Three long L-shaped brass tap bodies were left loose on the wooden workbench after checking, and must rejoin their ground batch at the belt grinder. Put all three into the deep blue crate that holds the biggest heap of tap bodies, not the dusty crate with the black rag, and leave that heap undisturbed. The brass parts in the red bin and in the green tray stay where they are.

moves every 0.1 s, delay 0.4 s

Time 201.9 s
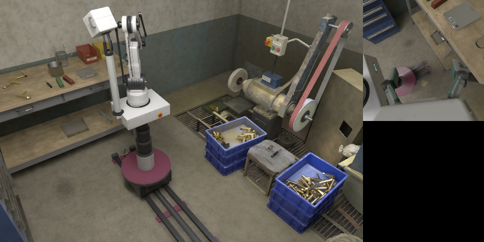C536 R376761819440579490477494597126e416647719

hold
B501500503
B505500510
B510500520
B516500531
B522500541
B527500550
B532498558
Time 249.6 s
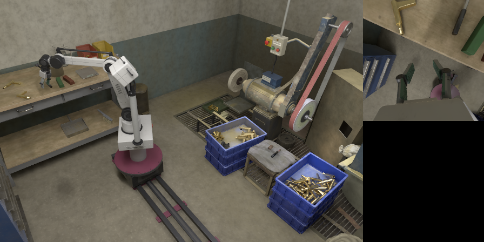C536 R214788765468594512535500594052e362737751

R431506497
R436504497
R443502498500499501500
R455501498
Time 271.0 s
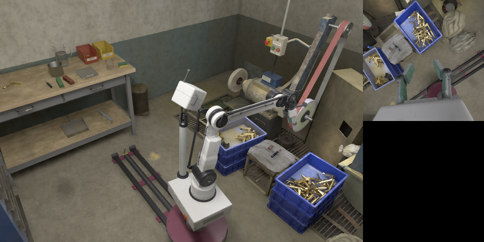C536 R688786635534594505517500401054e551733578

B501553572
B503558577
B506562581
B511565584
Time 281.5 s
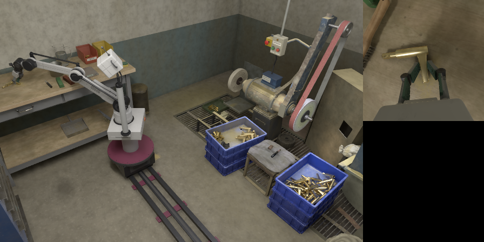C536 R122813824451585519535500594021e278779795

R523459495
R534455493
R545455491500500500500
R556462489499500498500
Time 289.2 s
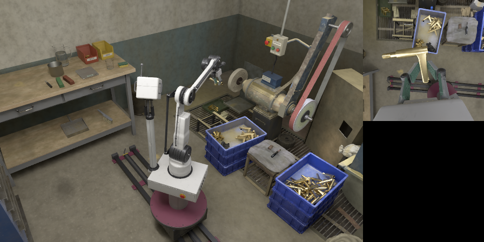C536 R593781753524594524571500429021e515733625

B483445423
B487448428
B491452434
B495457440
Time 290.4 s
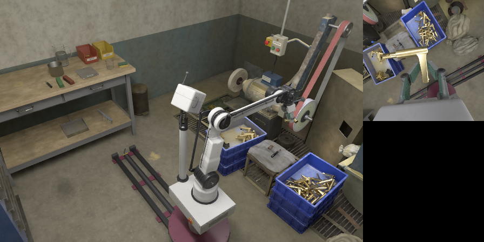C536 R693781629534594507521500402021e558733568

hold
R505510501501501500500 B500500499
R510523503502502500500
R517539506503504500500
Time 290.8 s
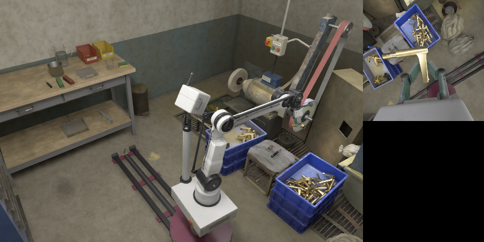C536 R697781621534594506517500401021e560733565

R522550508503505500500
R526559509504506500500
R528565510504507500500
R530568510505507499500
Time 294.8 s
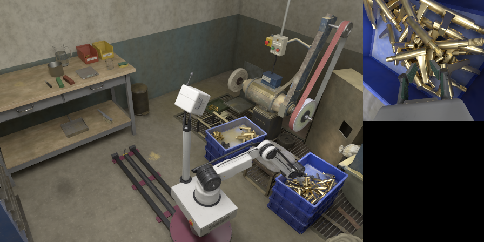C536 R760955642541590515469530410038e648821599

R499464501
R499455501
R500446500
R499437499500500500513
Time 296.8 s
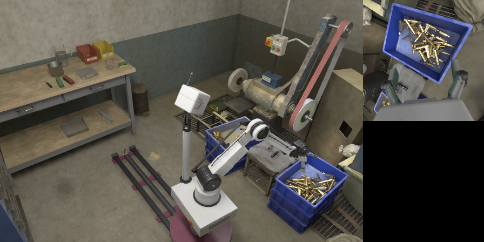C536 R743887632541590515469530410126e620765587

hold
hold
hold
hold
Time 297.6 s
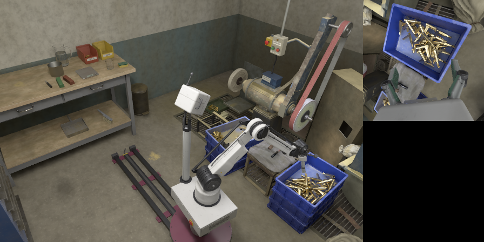C536 R743887632541590515468530410126e620765586

done
